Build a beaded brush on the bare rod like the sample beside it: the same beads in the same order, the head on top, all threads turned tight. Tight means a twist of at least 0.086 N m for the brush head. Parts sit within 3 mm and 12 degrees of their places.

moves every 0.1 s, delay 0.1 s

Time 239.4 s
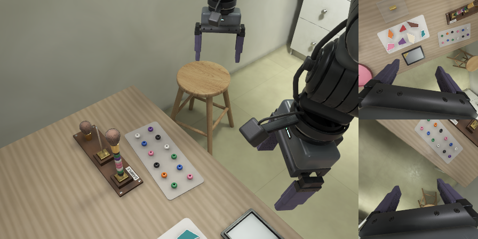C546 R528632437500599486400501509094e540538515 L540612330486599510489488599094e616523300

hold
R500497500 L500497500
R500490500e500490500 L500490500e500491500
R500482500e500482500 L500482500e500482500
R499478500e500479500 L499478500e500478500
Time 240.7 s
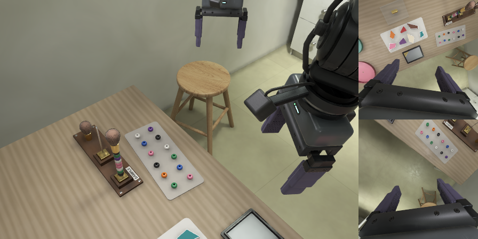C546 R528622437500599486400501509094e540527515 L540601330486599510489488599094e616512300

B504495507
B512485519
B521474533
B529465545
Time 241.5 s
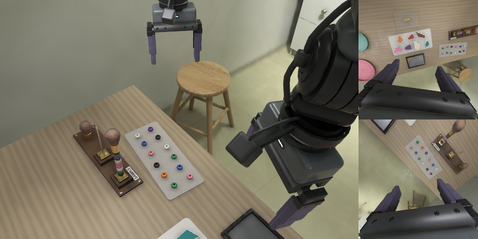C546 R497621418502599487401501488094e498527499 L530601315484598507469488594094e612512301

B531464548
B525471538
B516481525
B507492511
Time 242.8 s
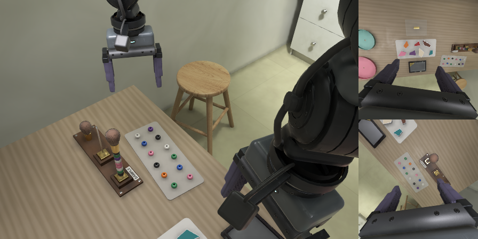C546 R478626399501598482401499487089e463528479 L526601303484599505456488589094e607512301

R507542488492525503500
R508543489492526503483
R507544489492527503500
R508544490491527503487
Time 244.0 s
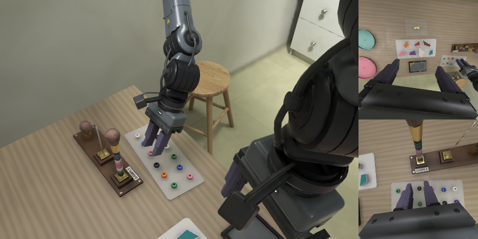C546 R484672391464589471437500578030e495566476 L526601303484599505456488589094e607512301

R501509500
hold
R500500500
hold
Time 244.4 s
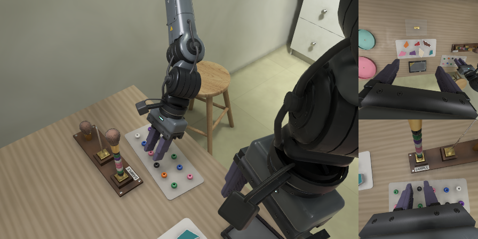C546 R485676391463588471437500578030e497568474 L526601303484599505456488589094e607512301

hold
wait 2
R500510500
R500520500
R501522499e512511490
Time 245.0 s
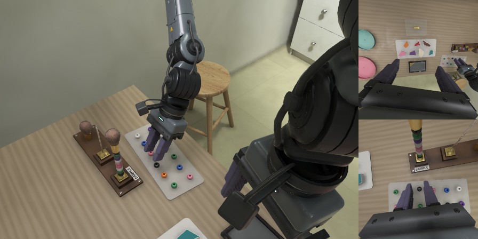C546 R485678391463588471437500578030e497569473 L526601303484599505456488589094e607512301

R501520499
R501517500
R500512500
R500507500
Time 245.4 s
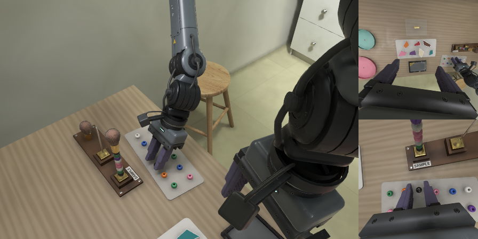C546 R485687390463588471437500578030e502573469 L526601303484599505456488589094e607512301

hold
hold
R500500500500500500483
R500500500
hold
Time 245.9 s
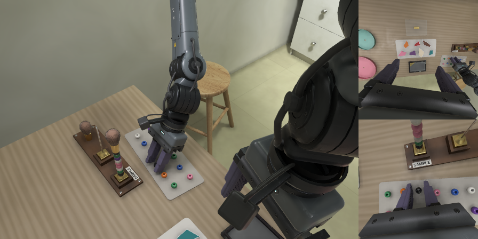C546 R485689391463588471437500578030e502574467 L526601303484599505456488589094e607512301

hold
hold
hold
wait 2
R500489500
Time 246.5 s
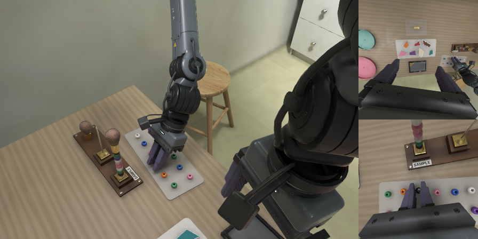C546 R485689390463588471437500578016e502574467 L526601303484599505456488589094e607512301

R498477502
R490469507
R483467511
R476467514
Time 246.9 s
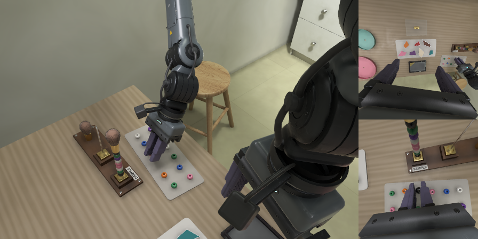C546 R482678392463588471437500578017e498570473 L526601303484599505456488589094e607512301

R472468517
R471469519
R471470518
R472471517
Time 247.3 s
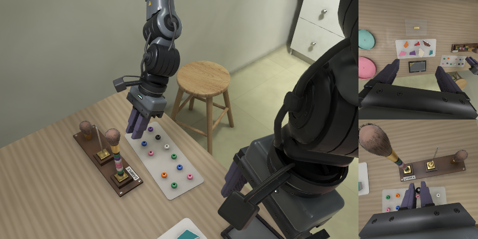C546 R470664400463588471437500578016e488558483 L526601303484598505456488589094e607512301

R474472516e482469514
R480479512
R487487508
R494493503
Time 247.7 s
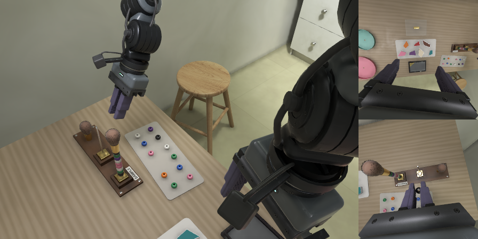C546 R461654406463588471437500578016e480545489 L526601303484598505456488589094e607512301

hold
R500500500
hold
hold
hold
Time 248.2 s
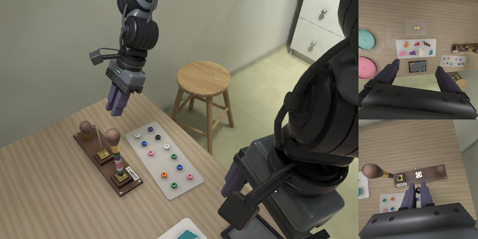C546 R459652407463588471437500578016e478542489 L526601303484599505456488589094e607512301

hold
R492501494
R483502487
R478502482
R478503482
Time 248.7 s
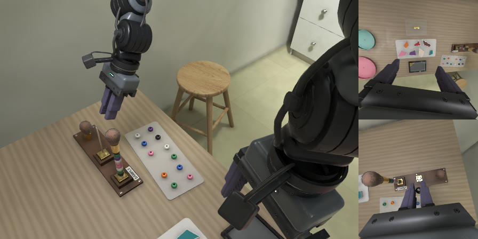C546 R455653403463588471437500578016e478544487 L526601303484599505456488589094e607512301

R481502485
R486501489
R493501495
hold
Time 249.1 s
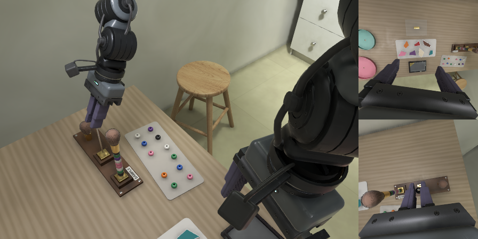C546 R447654397463588471437500578016e478548483 L526601303484599505456488589094e607512301

R501503500
R501505500
R500506500
R499505500
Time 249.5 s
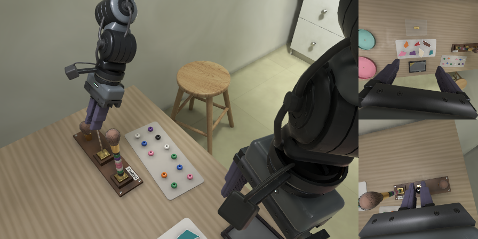C546 R447655397463588471437500578016e478549482 L526601303484599505456488589094e607512301

R500503500
R500501500
hold
hold
R500510500
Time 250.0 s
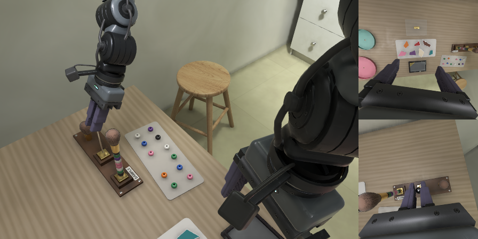C546 R447657397463588471437500578016e479550481 L526601303484599505456488589094e607512301

R500521500
R501531500
R500535500
R500536500
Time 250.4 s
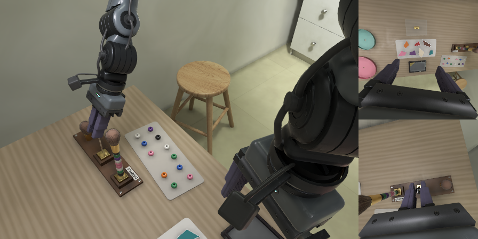C546 R447665397463588471437500578016e481555478 L526601303484599505456488589094e607512301

R501533500
R500526500
R500518500500501500514
R500509501
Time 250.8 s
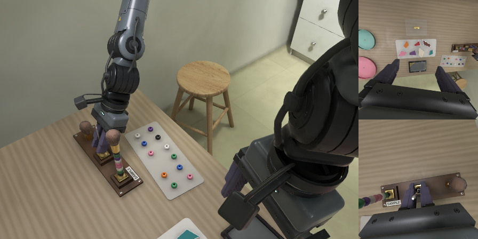C546 R447679397463588471437500578016e486563471 L526601303484599505456488589094e607512301

R500503501
hold
hold
hold
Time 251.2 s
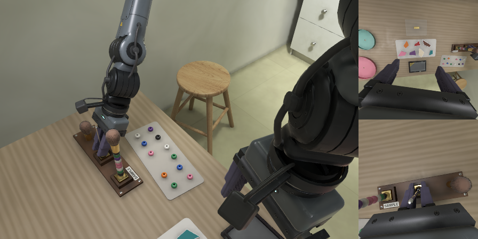C546 R447682397463588471438500578024e487565469 L526601303484599505456488589094e607512301

hold
hold
R508497506
R517494512
R527493516e506493522
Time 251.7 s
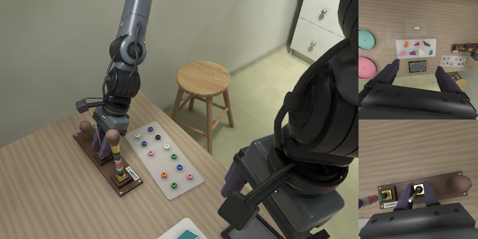C546 R448681398463588471438500578030e487564470 L526601302484599505456488589094e607512301

R534492512
R542494504
R547496496500500499500
R550496493
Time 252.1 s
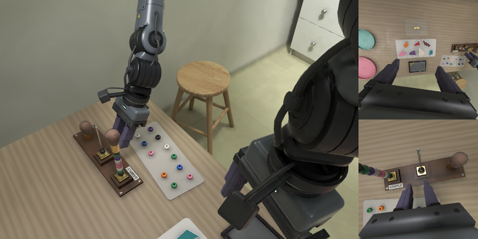C546 R463678403463588471438500578030e490562479 L526601303484599505456488589094e607512301

R549496493
R546497494
R542497494
R534499496501500500500
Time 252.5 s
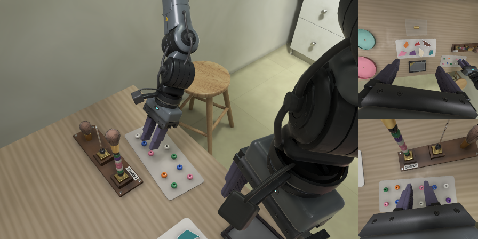C546 R484676400464589471438500578030e496565480 L526601303484599505456488589094e607512301

R525503497
R514509497
R508514499e511508495
R504515500e510507495
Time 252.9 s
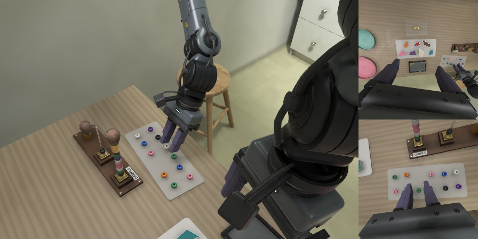C546 R496678398464589472438500578030e501569478 L526601303484599505456488589094e607512301

R503514500e507506495
R501508499e504503496
R500503500
hold
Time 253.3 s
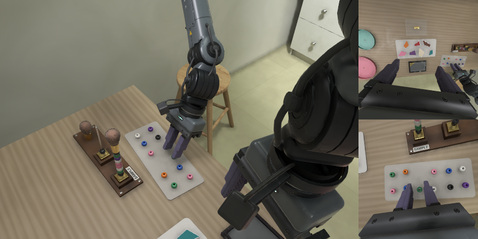C546 R497683398464589472438500578030e504571476 L526601303484599505456488589094e607512301

hold
R500508500500500499500
R500515501
R500514500
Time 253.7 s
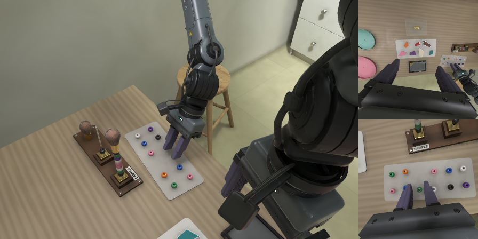C546 R497685398465589472438500578030e505572475 L526601303484599505456488589094e607512301

R501509500
R500504500
hold
hold
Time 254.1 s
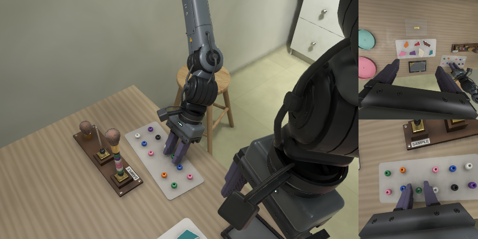C546 R497689398465589472438500578030e506573473 L526601303484599505456488589094e607512301

R500500500500499500483
hold
R500500500500500500500
hold
hold
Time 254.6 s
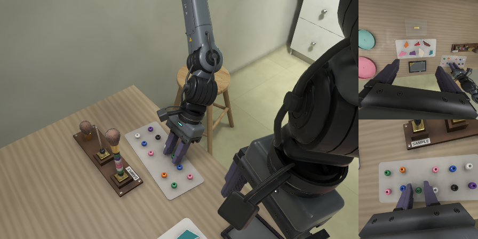C546 R497689398465589471437500578026e506573473 L526601303484599505456488589094e607512301

hold
hold
hold
R499489500
R496478500
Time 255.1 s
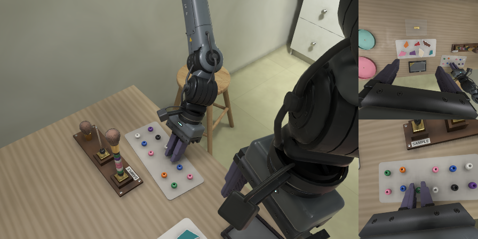C546 R497688398465589472437500578016e506573473 L526601303484599505456488589094e607512301

R486471500
R477470499
R467470499
R460472499
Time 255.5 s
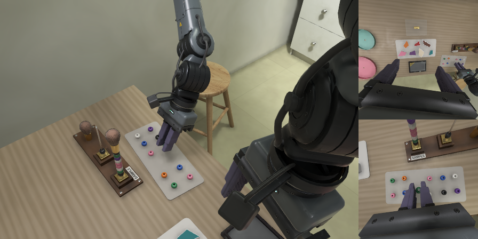C546 R490676398465589472437500578016e499567479 L526601303484599505456488589094e607512301

R457472499e478480511
R457473499
R458473499
R457473498
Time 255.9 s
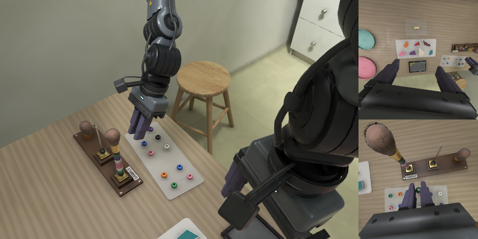C546 R471664398465589472437500578016e489558483 L526601303484599505456488589094e607512301

R461475499
R467479499
R473487500
R477494500
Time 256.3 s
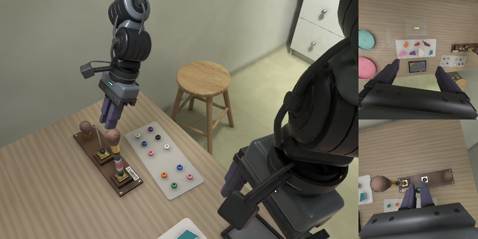C546 R455653397465589471437500578016e481550484 L526601303484599505456488589094e607512301

R481501499
R484504499
R492503499
R497501500
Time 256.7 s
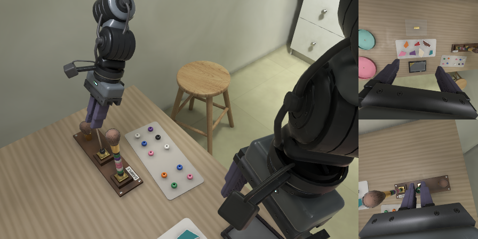C546 R447654397465589472437500578016e479549483 L526601303484599505456488589094e607512301

hold
hold
R500502500
R501504500
R501506500
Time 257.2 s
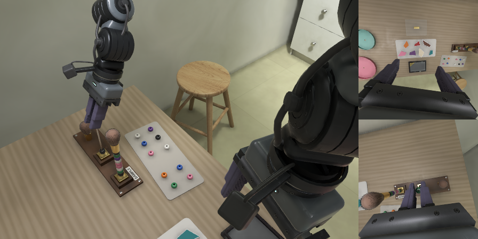C546 R447655397465589472437500578016e479549482 L526601303484599505456488589094e607512301

R500508500
R500514500
R501520500
R500526500
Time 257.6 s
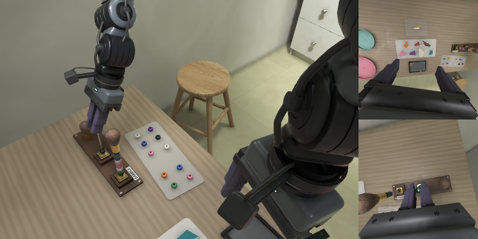C546 R447660397465589472437500578016e480552481 L526601303484599505456488589094e607512301

R500531500
R500532500
R501530500
R500523500
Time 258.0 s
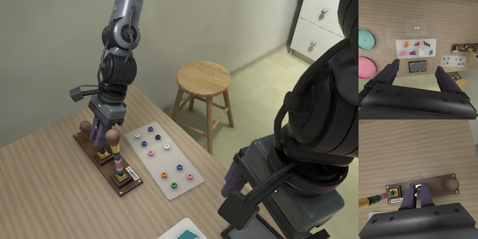C546 R447673397465589471437500578016e484559475 L526601303484599505456488589094e607512301

R500516500500500500514
R500508501e507506496
Re505503499
hold
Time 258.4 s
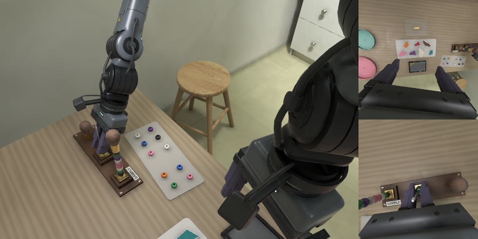C546 R447679397465589471437501578016e488564471 L526601303484599505456488589094e607512301

R500500500
hold
hold
hold
R508497507
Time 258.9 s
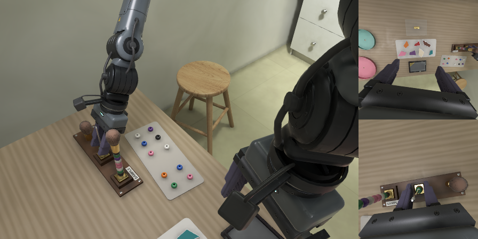C546 R447679397465589472437500578030e488564471 L526601303484599505456488589094e607512301

R519494514
R530493518
R538494515
R545496510501500499500
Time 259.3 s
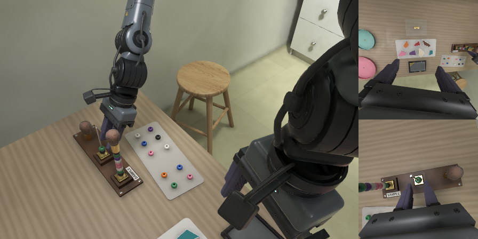C546 R455677402465589472437500578030e489561478 L526601303484599505456488589094e607512301

R550499506
R551500504501500498500
R550500504502500498500
R539500503
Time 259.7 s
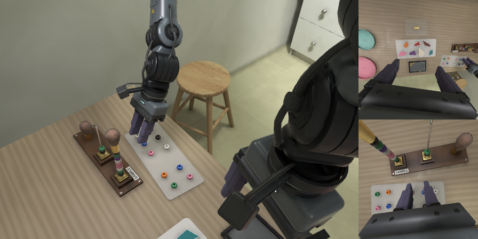C546 R476676405467590473437500578030e493561483 L526601303484599505456488589094e607512301

R529503502501500499500
R518509502
R511515501500500499500
R507516500
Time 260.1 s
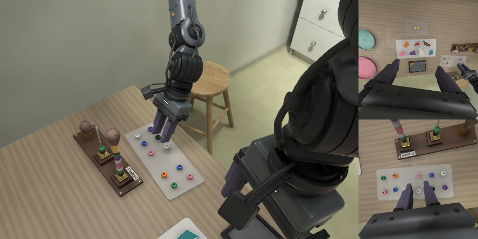C546 R490677407468591475437500578030e498563484 L526601303484599505456488589094e607512301

R503515501
R501509501
hold
R500500500
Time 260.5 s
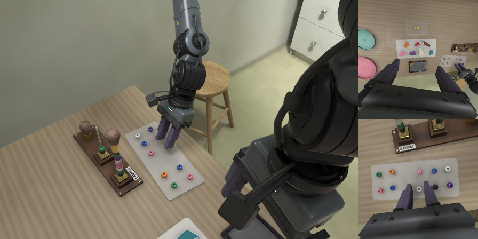C546 R492683407469591475438500578030e501567481 L526601303484599505456488589094e607512301

hold
R500501500
R500508500
R500515500
R500514500
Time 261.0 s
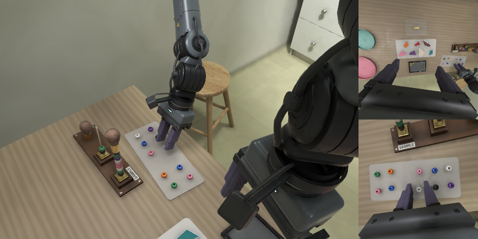C546 R492686407469592475438500578030e501567480 L526601303484599505456488589094e607512301

R500509500
R500504500
Re504502501
hold
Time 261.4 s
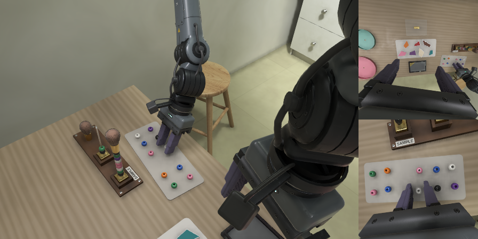C546 R492689407469591474438500578030e503569478 L526601303484599505456488589094e607512301

R501500500500500500483
hold
hold
hold
hold
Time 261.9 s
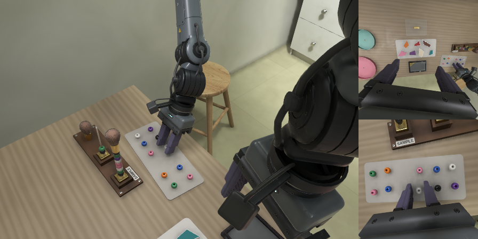C546 R492689407469591475438500578025e504570478 L526601303484599505456488589094e607512301

hold
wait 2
R498488500
R495475499
R484468497
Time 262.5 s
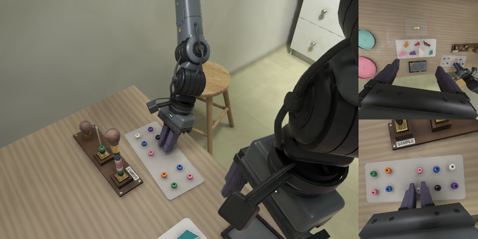C546 R492687406469591475438500578016e503569479 L526601303484599505456488589094e607512301

R474466494
R463466492
R457467491
R456468490
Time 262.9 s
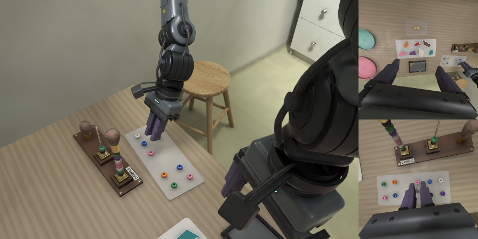C546 R481673404468591475438500578016e494560484 L526601303484599505456488589094e607512301

R456468490
R458470490e483485500
R461472491
R468481493
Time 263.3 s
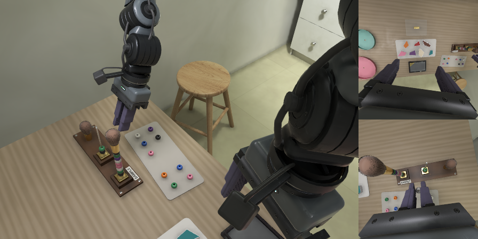C546 R462659400469591474438500578016e484552485 L526601303484598505456488589094e607512301

R473489494
R480498495
R484503496
R491504498
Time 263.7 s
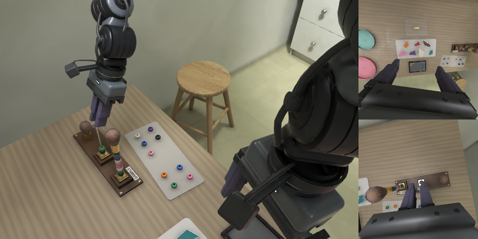C546 R450653398469592475438500578016e480550483 L526601303484599505456488589094e607512301

hold
hold
R500500500
hold
R500502500
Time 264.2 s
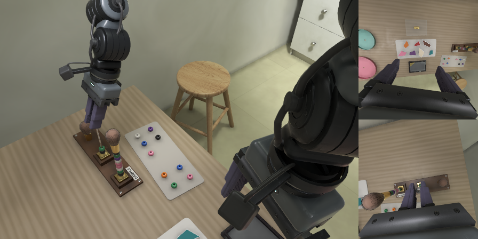C546 R447654397469591475438500578016e480551482 L526601303484599505456488589094e607512301

R500504500
R500506500
R500508500
R501513500
